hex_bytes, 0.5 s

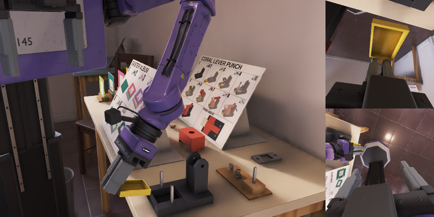R -176 56 414, 0 100 0, -61 0 -79, 94. L -113 326 505, -54 80 -26, 43 0 -90, 13. Base. Camera 1190, 0 30 95, 100 1 0

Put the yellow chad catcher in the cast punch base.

8008008008008008000008D57FB8FF7FF7E27F6FFF800800800
